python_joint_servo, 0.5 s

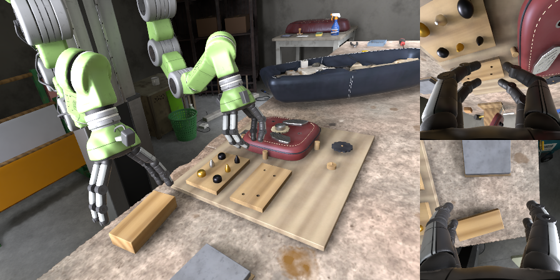R joints 17 -29 75 79 130 134 -152, 481 -322 135, 31 -9 -94, -10 -99 7, 126, tips 18 -74 147, 18 74 147, -18 74 147, -18 -74 147. L joints -22 -5 48 81 132 129 46, 538 23 103, 34 -11 -93, 32 95 1, 38, tips 18 29 147, 18 -24 147, -18 -24 147, -18 24 147. Torso joints 750. Base. Camera 899 -543 472, -59 66 -47, 78 61 -12
right.servo_j([0.301, -0.504, 1.311, 1.375, 2.276, 2.339, -2.652])
right.gripper.move(0.126)
right.move_thumb(0.018, -0.074, 0.147)
right.move_index(0.018, 0.074, 0.147)
right.move_middle(-0.018, 0.074, 0.147)
right.move_ring(-0.018, -0.074, 0.147)
left.servo_j([-0.377, -0.091, 0.833, 1.418, 2.304, 2.255, 0.801])
left.gripper.move(0.038)
left.move_thumb(0.018, 0.029, 0.147)
left.move_index(0.018, -0.024, 0.147)
left.move_middle(-0.018, -0.024, 0.147)
left.move_ring(-0.018, 0.024, 0.147)
torso.move(0.750)
base.move(0.000, 0.000, 0.000)

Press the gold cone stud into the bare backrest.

left.servo_j([-0.481, -0.071, 0.805, 1.411, 2.296, 2.241, 0.871])
left.gripper.move(0.021)
left.move_thumb(0.018, 0.019, 0.145)
left.move_index(0.018, -0.014, 0.145)
left.move_middle(-0.018, -0.014, 0.145)
left.move_ring(-0.018, 0.014, 0.145)
